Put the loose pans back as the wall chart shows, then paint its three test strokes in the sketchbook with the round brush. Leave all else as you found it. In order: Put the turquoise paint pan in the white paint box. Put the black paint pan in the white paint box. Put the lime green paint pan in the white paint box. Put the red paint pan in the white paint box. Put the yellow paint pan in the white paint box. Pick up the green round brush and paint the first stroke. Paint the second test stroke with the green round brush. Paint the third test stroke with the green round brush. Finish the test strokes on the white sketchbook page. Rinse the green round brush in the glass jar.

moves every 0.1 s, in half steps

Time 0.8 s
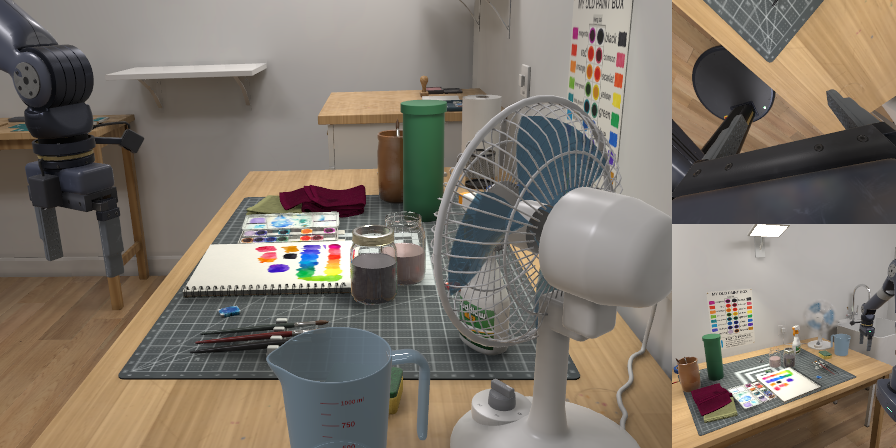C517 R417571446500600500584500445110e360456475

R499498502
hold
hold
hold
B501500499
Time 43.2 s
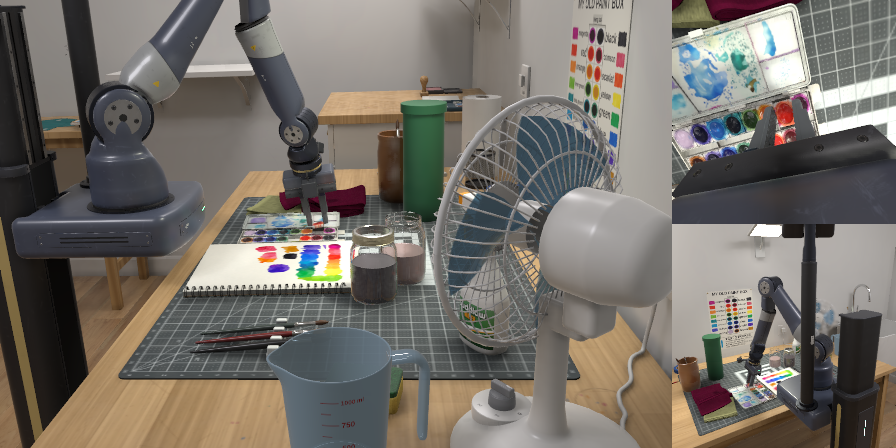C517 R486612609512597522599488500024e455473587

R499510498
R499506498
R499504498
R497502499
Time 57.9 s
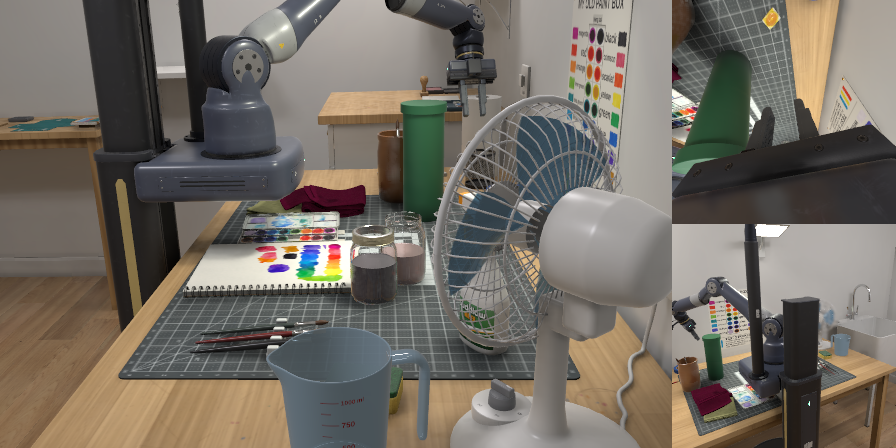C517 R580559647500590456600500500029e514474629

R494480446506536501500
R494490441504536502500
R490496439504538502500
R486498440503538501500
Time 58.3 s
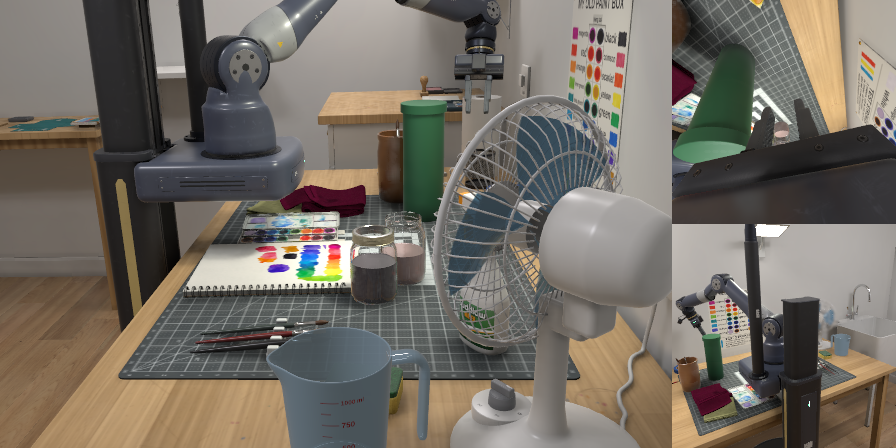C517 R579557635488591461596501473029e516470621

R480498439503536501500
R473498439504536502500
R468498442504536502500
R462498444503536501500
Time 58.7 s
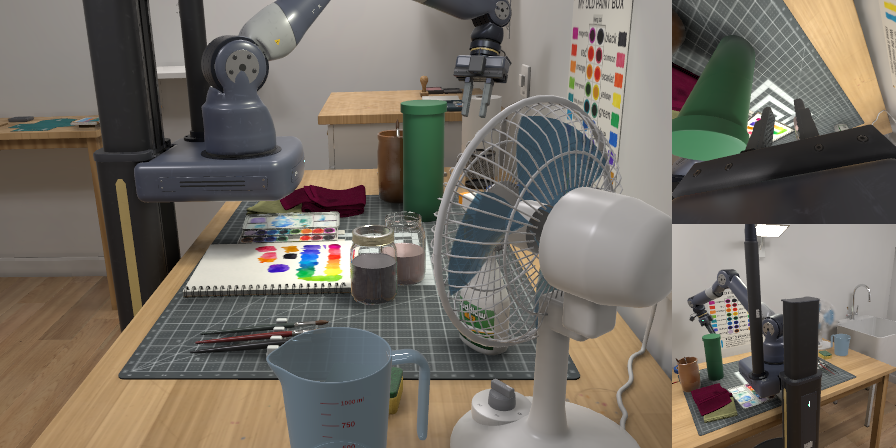C517 R574557622477592468585503447029e516465613

R456498446504536499500
R450498444506538501500
R447498447504538502500
R443498449504536502500
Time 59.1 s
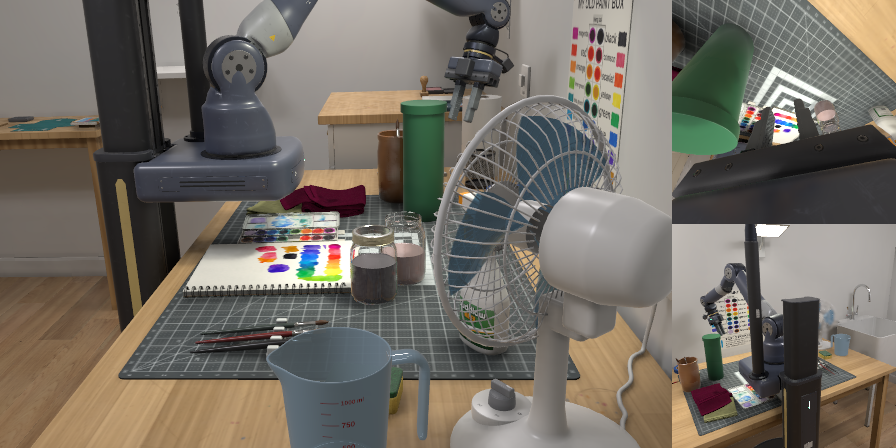C517 R564557611470593479567505426029e512457604

R436498449504536502500
R435500450503536501500
R439506452503536501500
R445512458504536502500
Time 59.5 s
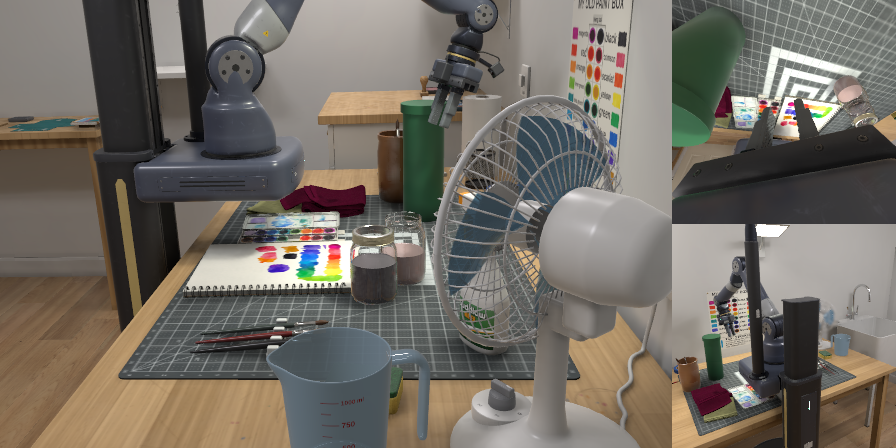C517 R550557600465593490544507411029e505449595

R452520465504536502500
R457540469503534501500
R463564470503530501500
R471586479504528502500
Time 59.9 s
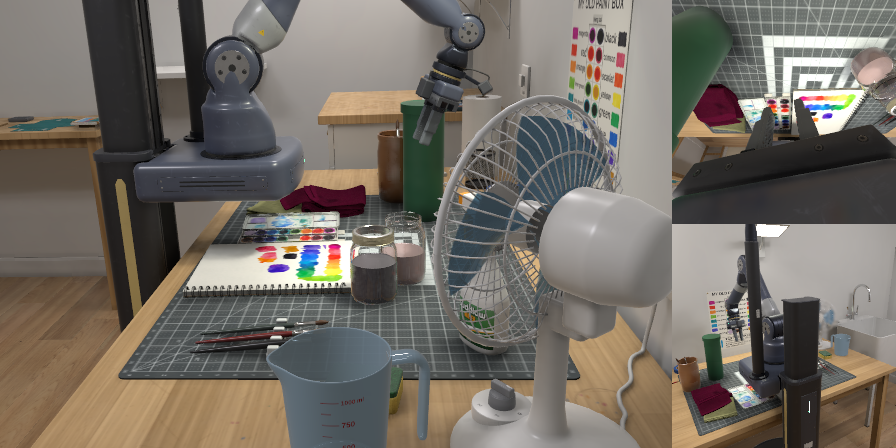C517 R540566593463593502520510403029e505449589

R485598488503524501500
R493602497503522501500
R497604499502520499500
R500580500502516499500
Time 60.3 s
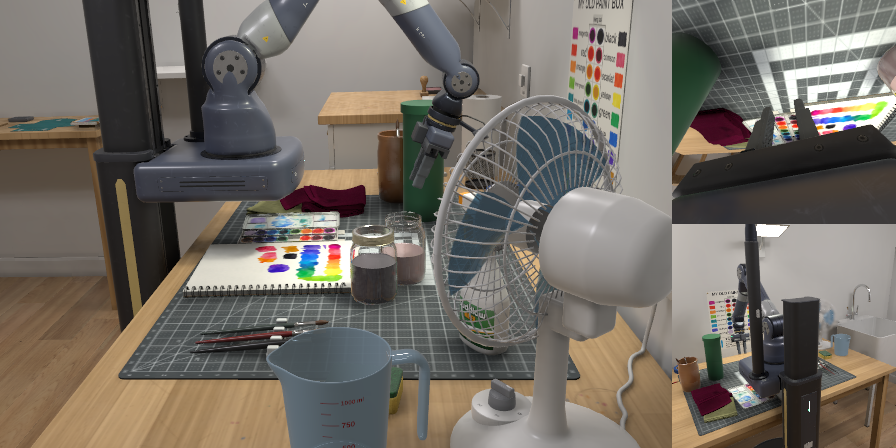C517 R538589592463592510503512401029e518461586

R500536500
hold
hold
R497452499499492498500
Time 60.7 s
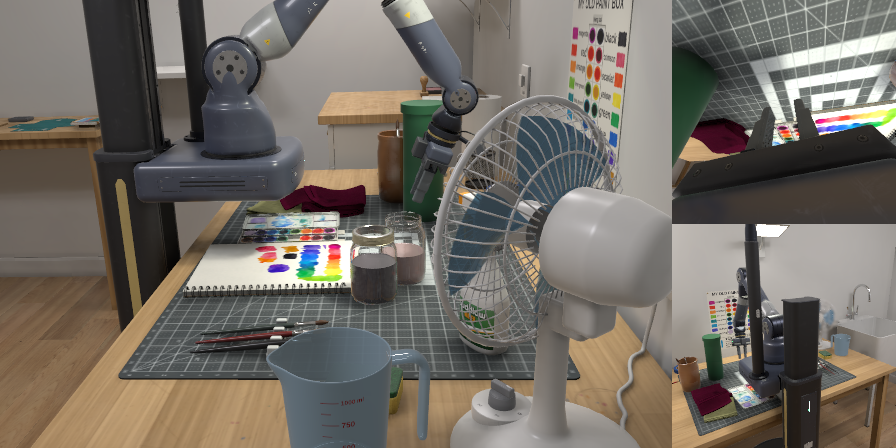C517 R538594592464592512499513401029e520464586

R499406498497484499500
R496386498497482499500
R496388498498482501500
R497388499498482501500
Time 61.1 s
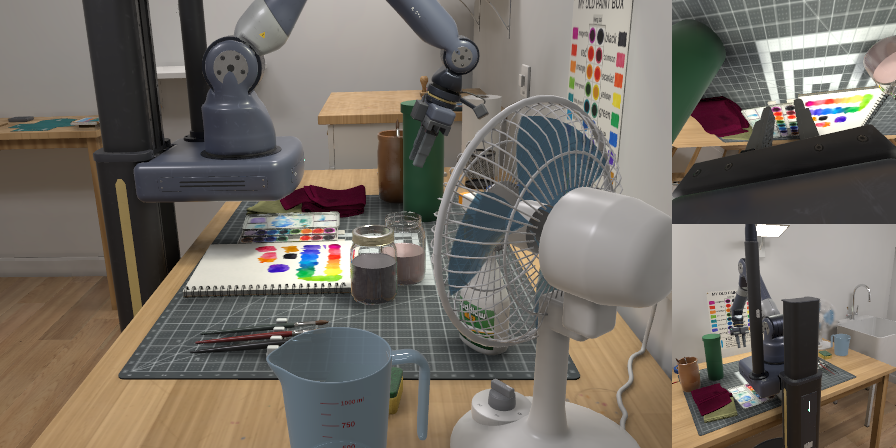C517 R538575592463593507510511401029e507451587

R502388503498480501500
R507390514497476499500
R513398523497474499524
R516420528497470499500
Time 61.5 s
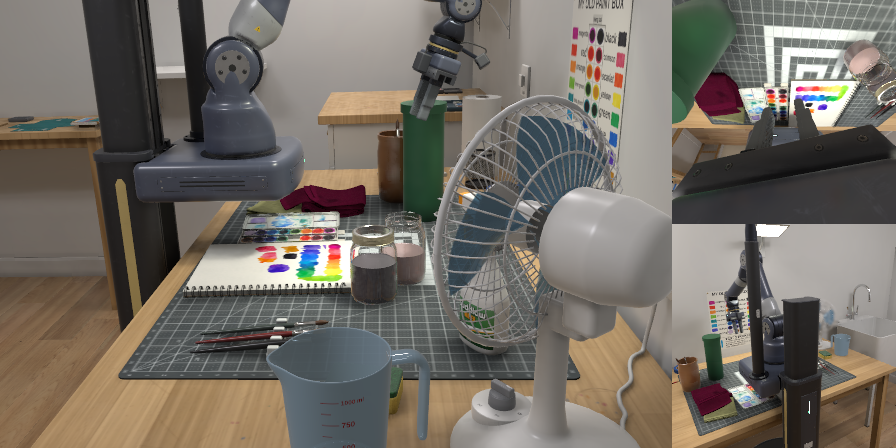C517 R540551594464593499526509404030e495442590

R521440531496464501500
R525460536496462501500
R528474541497462499500
R530484547497462499500
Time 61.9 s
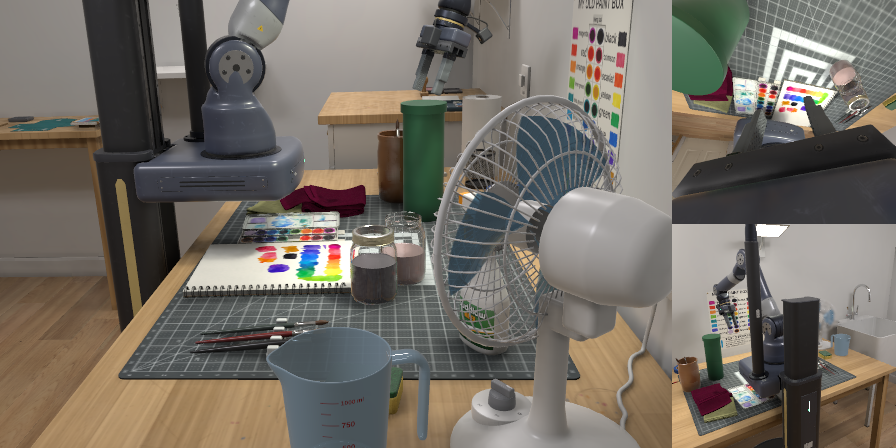C517 R545539602466593487550507414053e494442596

R533492552496462501500
R537498555496462501500
R537500555496462498500
R535498556498462497500
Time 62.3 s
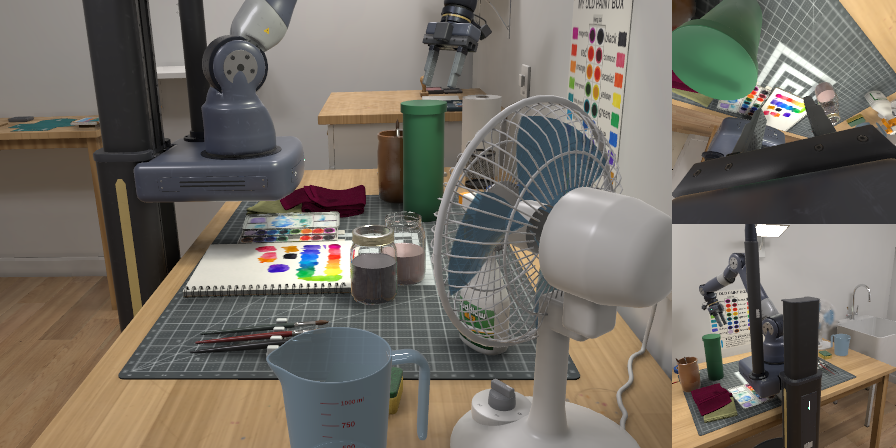C517 R555538615472592474575504434053e499447604

R535498556497464499500
R537500555497464499500
R538500556496462498500
R538498556496462498500
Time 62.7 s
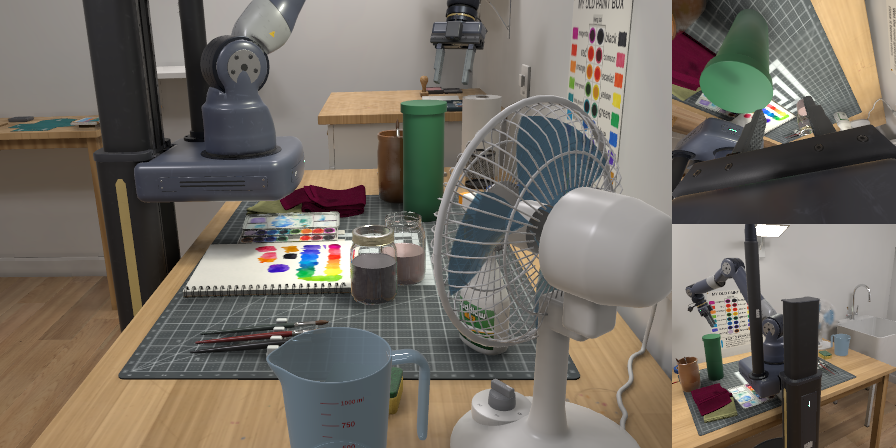C517 R563538627482592465591502458053e503453613

R537498557496462498500
R535500556496462498500
R537502555498462497500
R537512550497462499500
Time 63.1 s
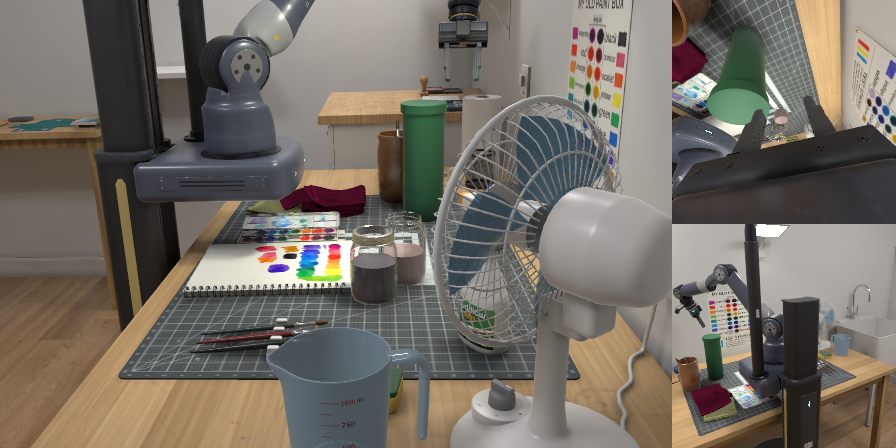C517 R571538639492591459598500482053e506460622

R532524546497462499500
R528538541496462498500
R526552535498464497500
R521574531498470497500
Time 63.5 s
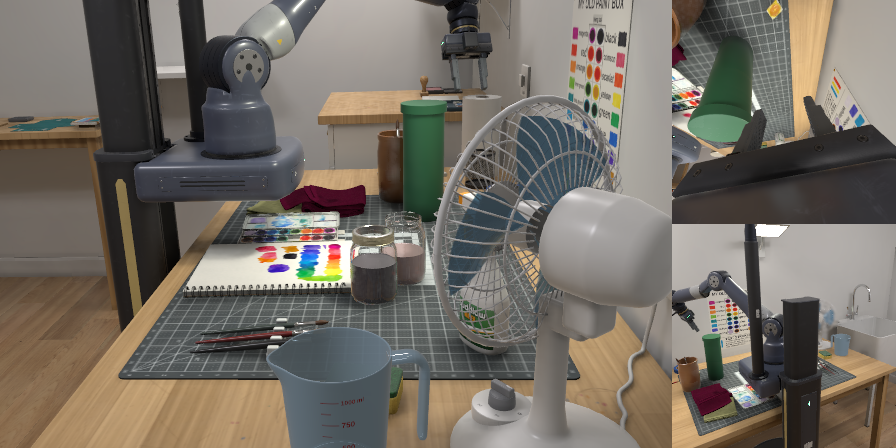C517 R578545649505589456599500511053e509468629

R518592526499474498500
R512606518499478498500
R508606512499482498500
R503606505499484498500
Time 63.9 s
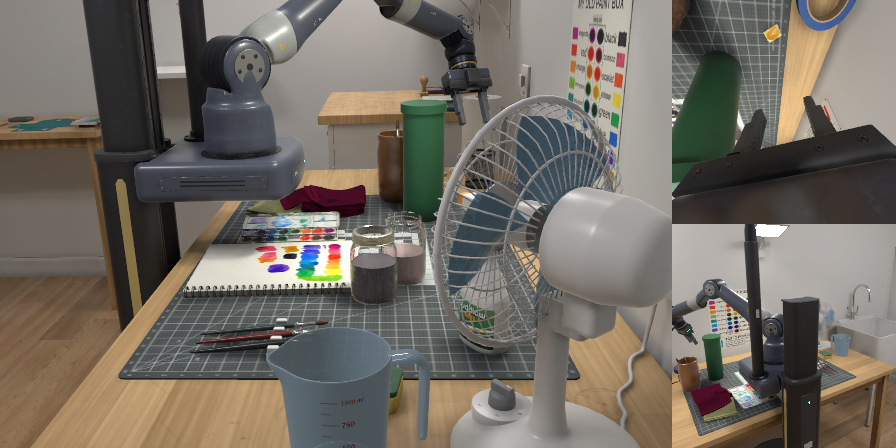C517 R582569654514589456595500530053e513478635

R503608501499486498500
R500608500499486498500
R500608500500486500500
R499608498500486500500
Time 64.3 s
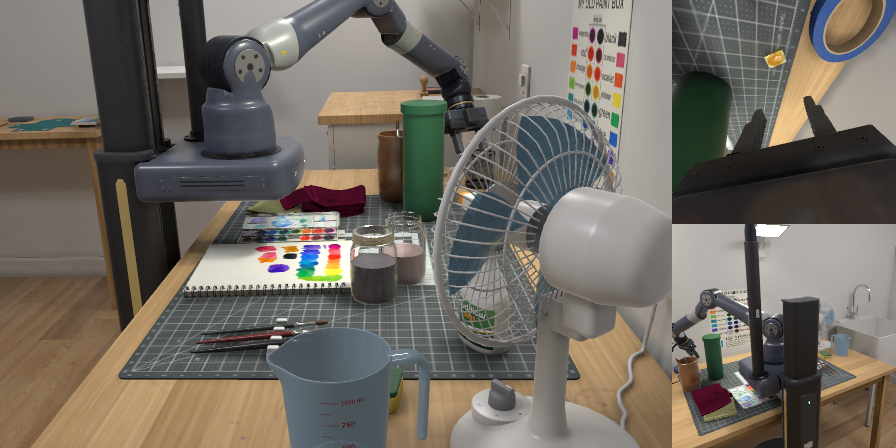C517 R583593655519588457592500540053e517491639

R501600497499486498500
R500560500
hold
hold
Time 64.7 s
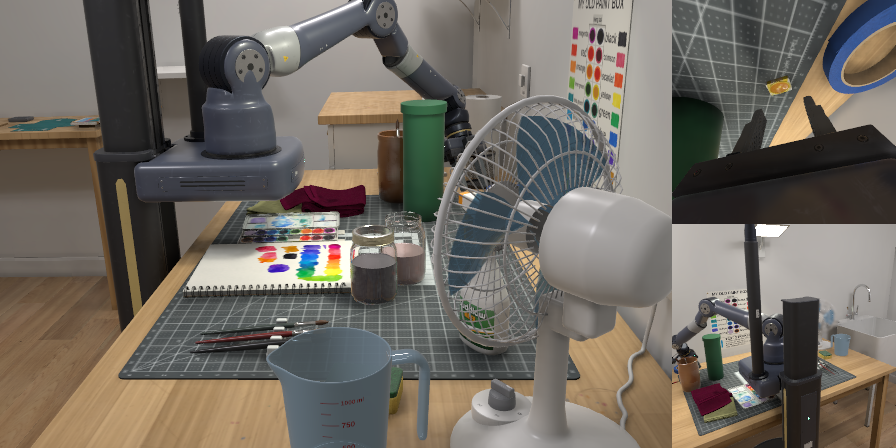C517 R583607655522588457589500546053e519500641

hold
R499498498
hold
R499500498500500500492
R499510496
R499522496
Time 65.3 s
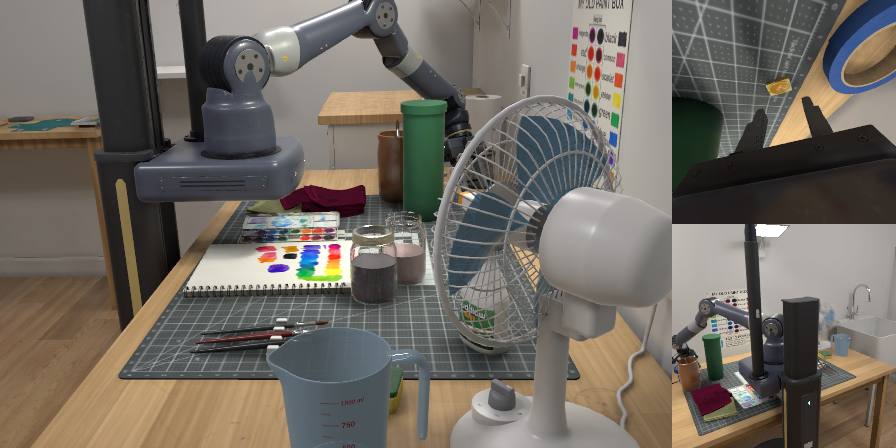C517 R583608654522588457589500546045e519501641

R500528493
R501528494
R499524496
R499518498
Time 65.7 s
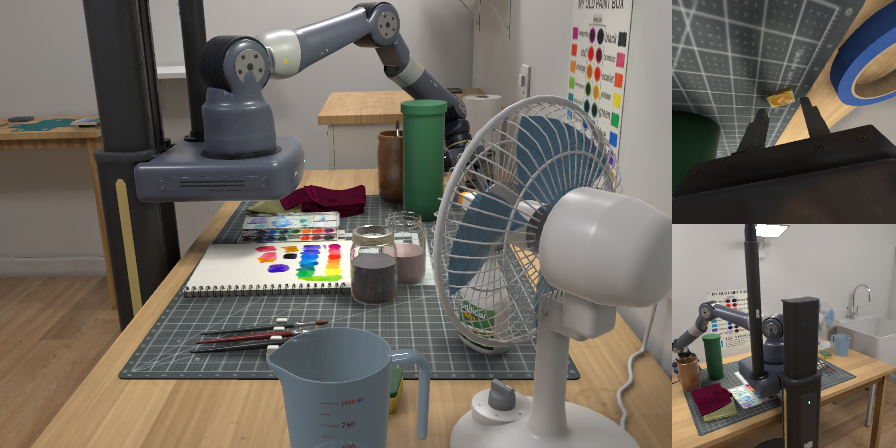C517 R584614654522588457589500546045e520506641

R499508498
R499502498
hold
hold
R497498499
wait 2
R499498498
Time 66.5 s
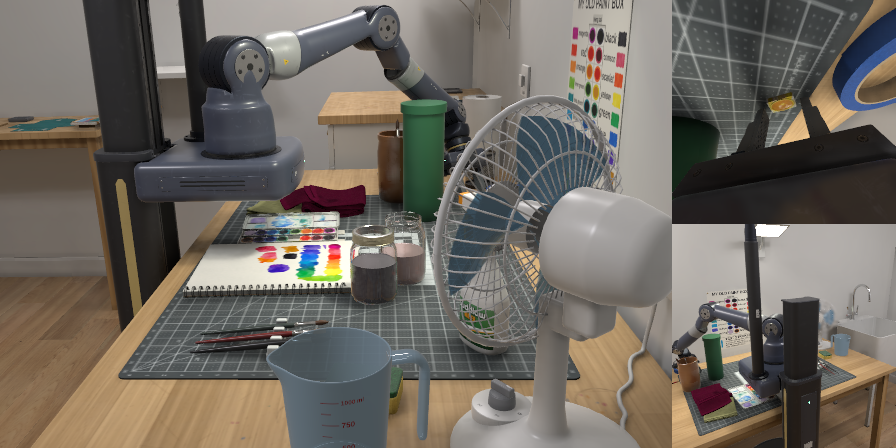C517 R584616654522588457589500546045e520507641

R499498498502500499484
hold
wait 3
R499498498500500500495
hold
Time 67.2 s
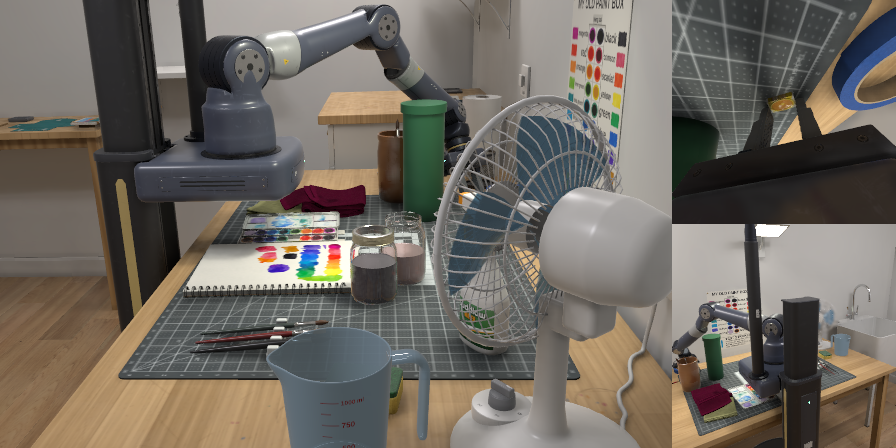C517 R584616654522588458589500546033e520506641

hold
R496476498
R496448498500502500500
R496418501501508502500
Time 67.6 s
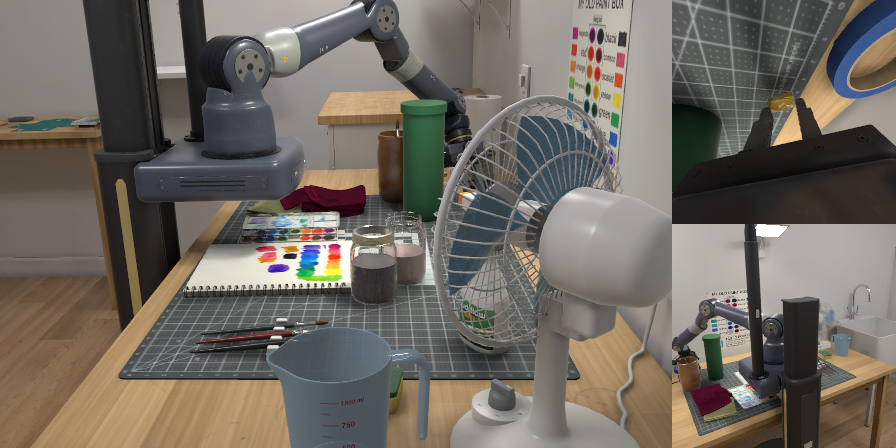C517 R583609654522588458589500545033e520502640

R493398505501514502500
R493386505503518501500
R492386503501520502500
R492388498501520502500
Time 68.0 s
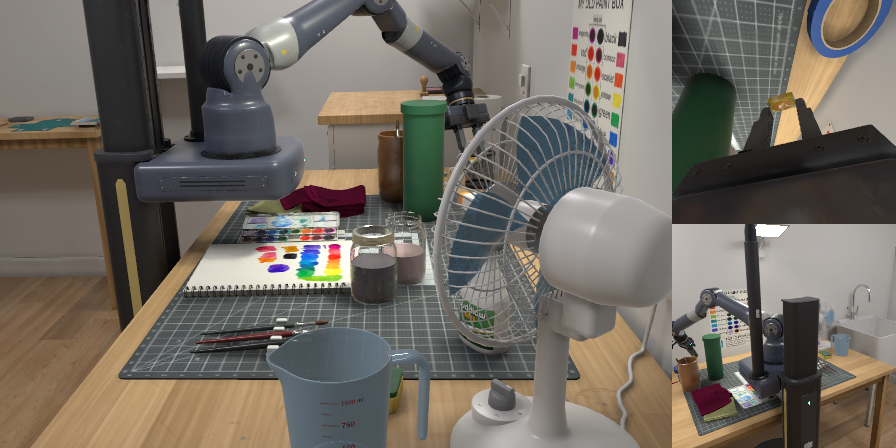C517 R582585655515589456595500532033e516488638

R492390496501520502500
R492394484503524501500
R493400471503528501500
R491428462503532501500
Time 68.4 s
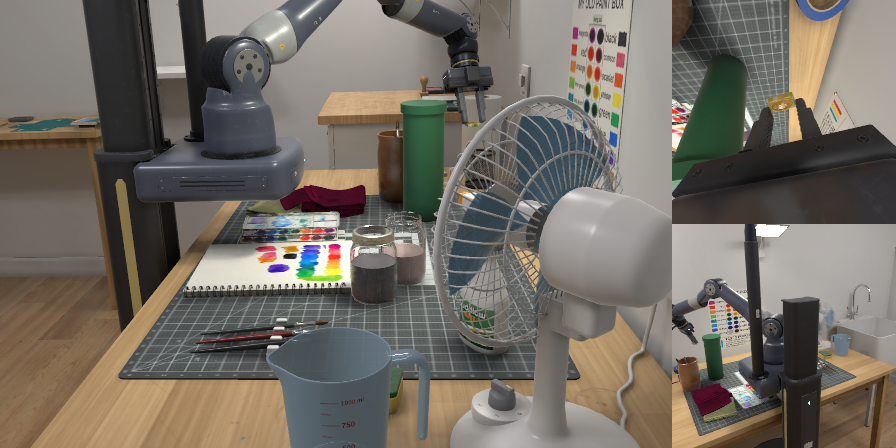C517 R581565652508590456599499517033e513476633

R494452458503536501500
R495470453504538502500
R494480448504538502500
R494488441504538502500
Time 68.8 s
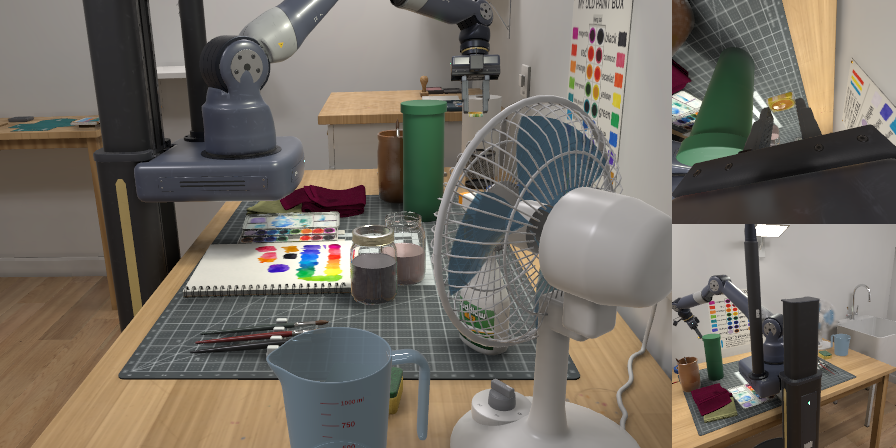C517 R580557641494591459599500485033e515472626

R492494438504538502500
R488498436504538502500
R482498437503538501500
R473498436503538501500
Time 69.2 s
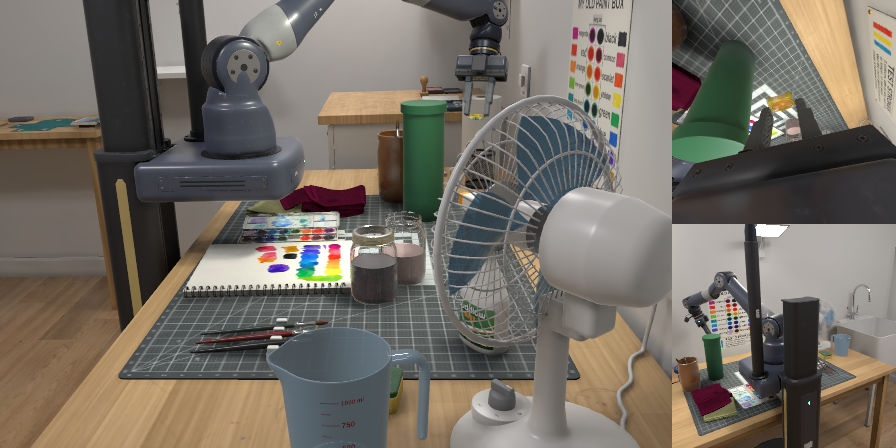C517 R577557627482592465591502458033e516468618

R466498439504538502500
R461498442504538502500
R457498444504538502500
R450498444503538501500
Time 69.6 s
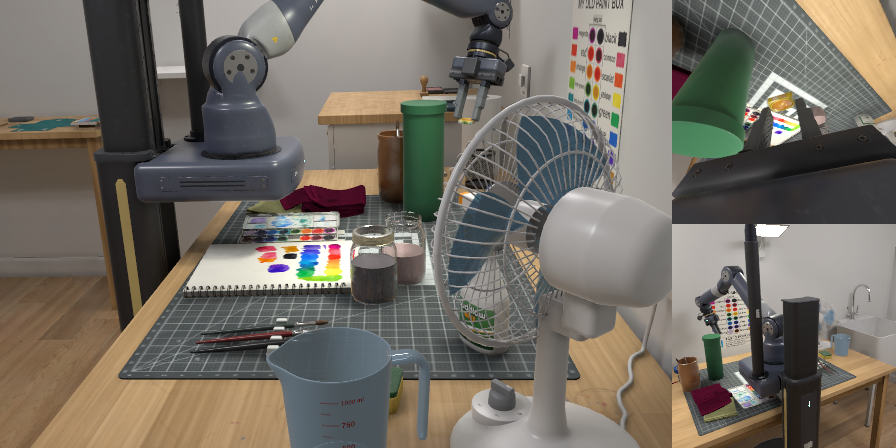C517 R568557615472592474575504434033e514461608

R444498446503538501500
R437498446506538501500
R435500447506536501500
R436502449504538502500
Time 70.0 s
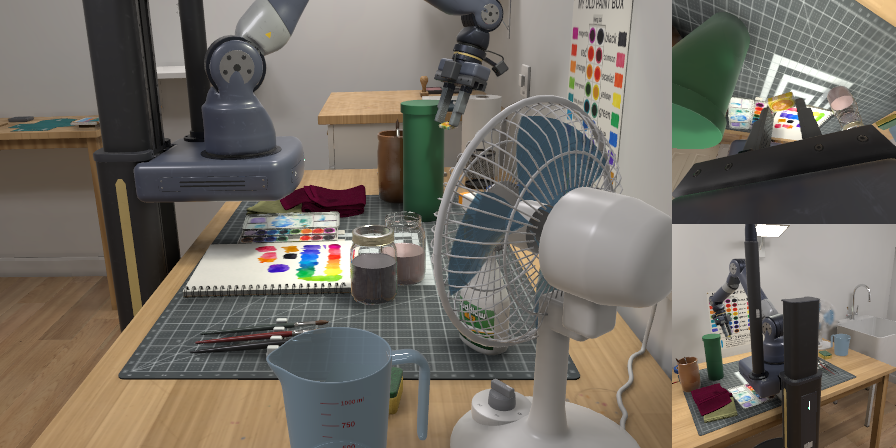C517 R555557604466593486553507415033e508453599

R439506452504538502500
R442514457504538502500
R451524463503536501500
R459548468503534501500
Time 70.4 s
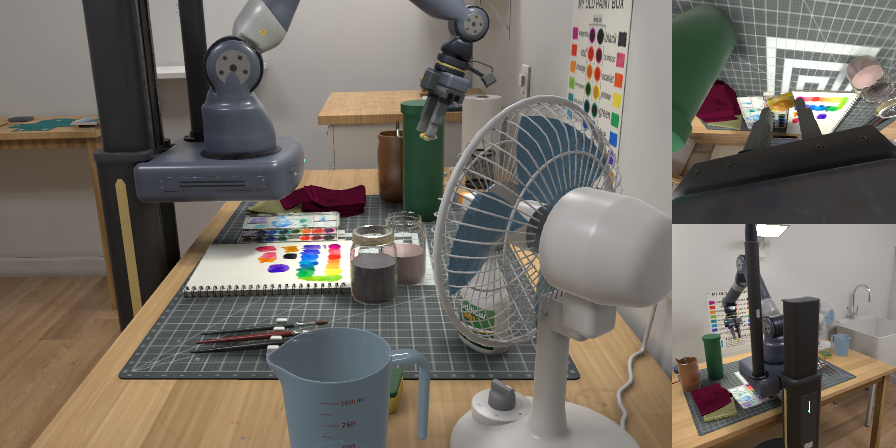C517 R543562595463593499527509404033e504448592

R462572473503532501500
R475592481503528501500
R489602491503524501500
R496610498503522501500
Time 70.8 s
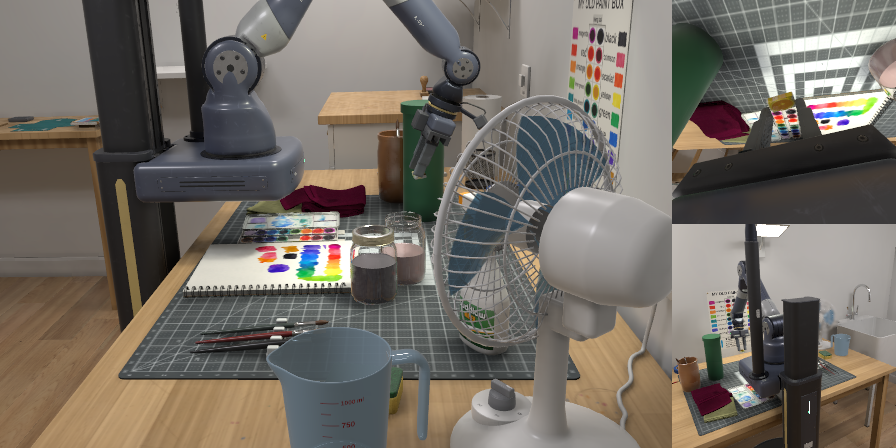C517 R538583592462592509506512401033e512455587

R498602501502518499500
R500560500502512499500
R500520500
hold
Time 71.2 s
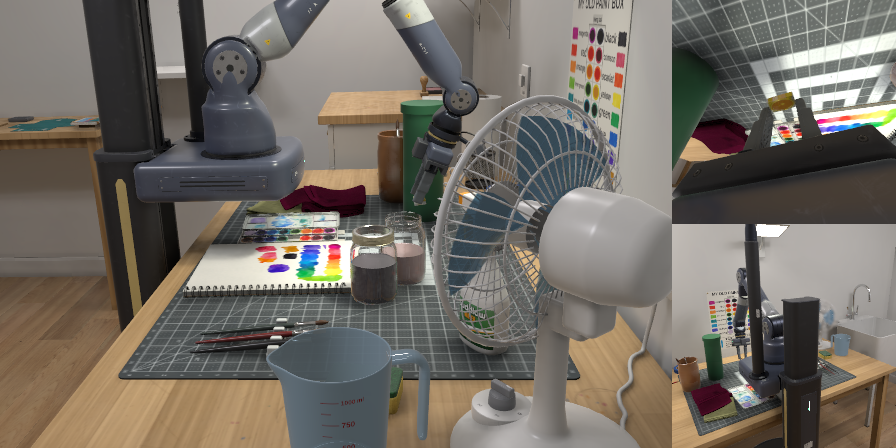C517 R539594592464592512499513401033e521464586

hold
hold
hold
B494500500
B482499500
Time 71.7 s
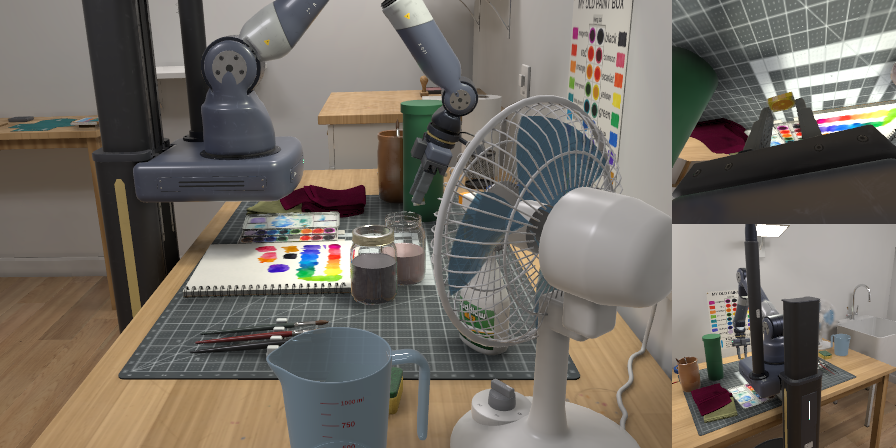C517 R537594592463592512499513401033e520464586

B469499500
B459499501
B450498501
B443498501
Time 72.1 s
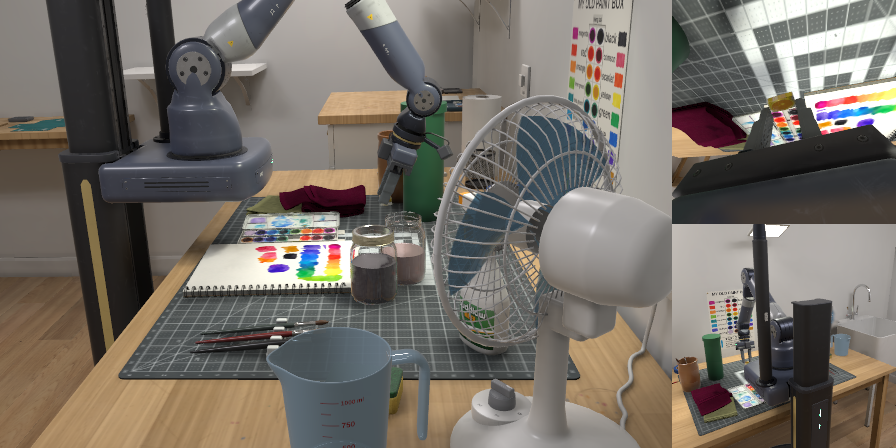C517 R517594594463592512499513401033e502464587

B439498501
B436498501
B436497501
B440497501
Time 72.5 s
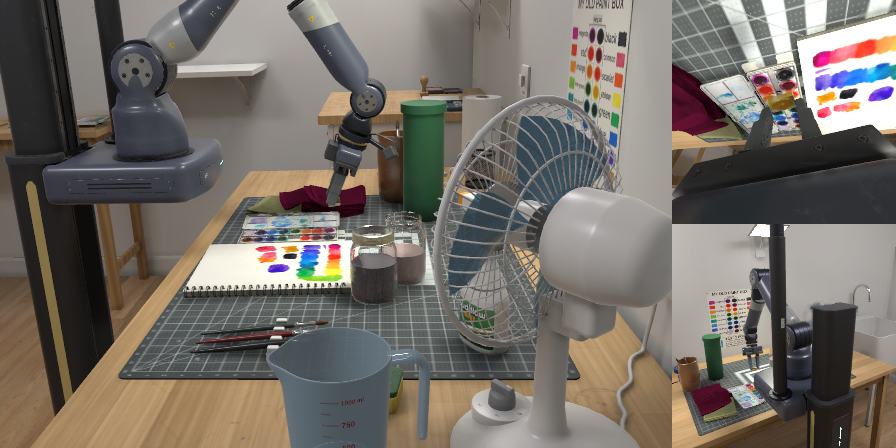C517 R493594595464592512500513401033e475464588

B448498500
B456499500
B465499501
B476499501
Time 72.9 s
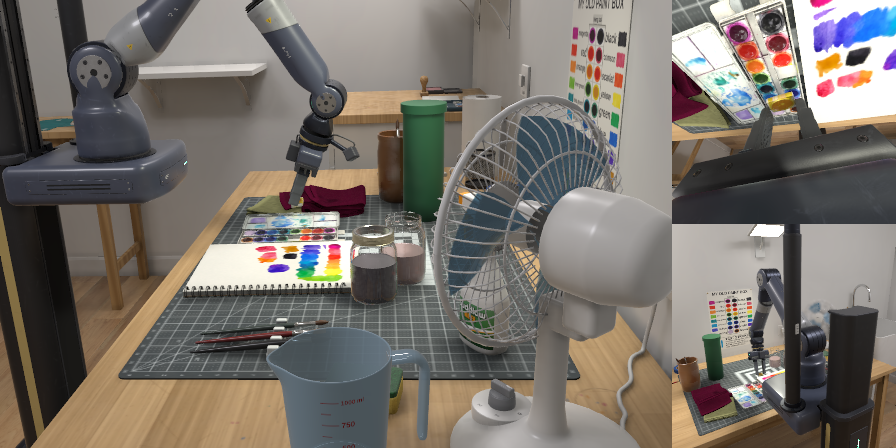C517 R472594596464592512500513401033e456464589

B489499500
hold
hold
hold
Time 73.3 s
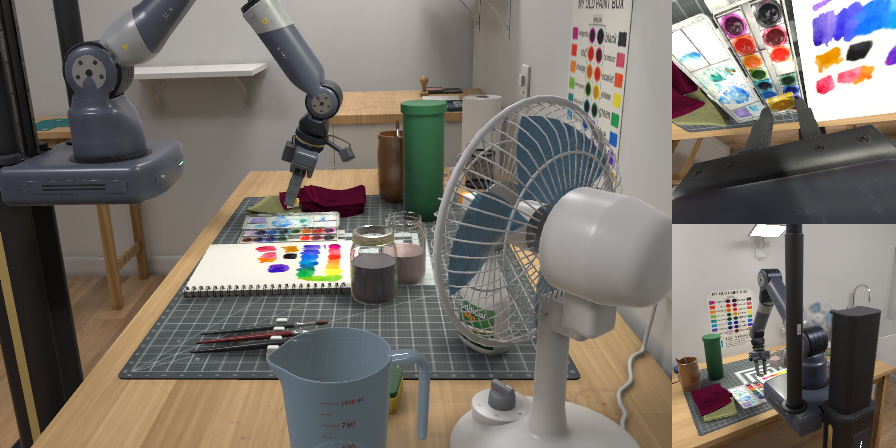C517 R471594596463592512500513401033e453464589

hold
R502502496
R506512494
R498550497
